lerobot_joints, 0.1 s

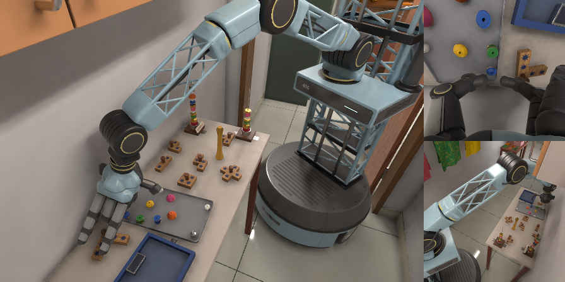R joints -3 60 1 61 -8 47 -30, 989 24 728, 21 -8 -97, 78 62 12, 21, tips 0 -24 158, 30 123 159, 0 21 160, -30 123 159. Torso joints 349. Base. Camera 1022 551 1357, -42 -65 -63, -84 55 -1
{"j1.pos": -2.7, "j2.pos": 60.3, "j3.pos": 0.6, "j4.pos": 60.7, "j5.pos": -7.9, "j6.pos": 47.4, "j7.pos": -30.1, "grip.pos": 14, "thumb_x.pos": 0.0, "thumb_y.pos": -23.6, "thumb_z.pos": 158.0, "index_x.pos": 30.3, "index_y.pos": 122.9, "index_z.pos": 158.7, "middle_x.pos": 0.0, "middle_y.pos": 21.1, "middle_z.pos": 159.5, "ring_x.pos": -30.3, "ring_y.pos": 122.8, "ring_z.pos": 158.8, "t1.pos": 348.6, "forward.pos": 0.0, "left.pos": 0.0, "turn_left.pos": 0.0}

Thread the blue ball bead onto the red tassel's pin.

{"j1.pos": -2.7, "j2.pos": 60.8, "j3.pos": 0.6, "j4.pos": 61.7, "j5.pos": -7.9, "j6.pos": 46.0, "j7.pos": -30.0, "grip.pos": 14, "thumb_x.pos": 0.0, "thumb_y.pos": -23.6, "thumb_z.pos": 157.4, "index_x.pos": 30.3, "index_y.pos": 125.8, "index_z.pos": 156.5, "middle_x.pos": 0.0, "middle_y.pos": 21.4, "middle_z.pos": 159.5, "ring_x.pos": -30.3, "ring_y.pos": 124.5, "ring_z.pos": 157.3, "t1.pos": 348.6, "forward.pos": 0.0, "left.pos": 0.0, "turn_left.pos": 0.0}
